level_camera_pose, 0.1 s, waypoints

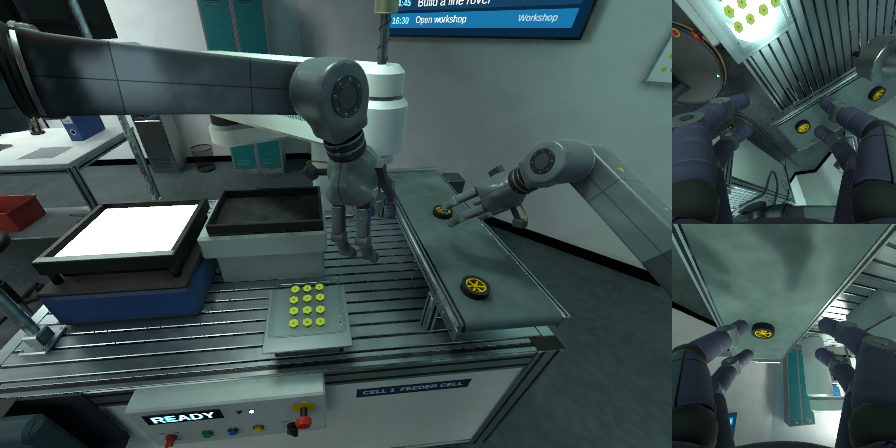R 357 416 650, -22 79 57, -94 -1 -35, 87, tips 22 -54 176, 22 53 176, -22 53 176, -22 -53 176. L 68 320 433, 29 94 16, 40 -27 88, 88, tips 22 54 176, 22 -53 176, -22 -53 176, -22 53 176. Camera 525, 0 57 82, 100 0 0
R589604413478579557406499465087t500500500i500500500m500500500r500500500 L517580358529594516540473588088t500500500i500500500m500500500r500500500

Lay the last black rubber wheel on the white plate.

R591604432481579559405500469087 L534584359538590521506475596087
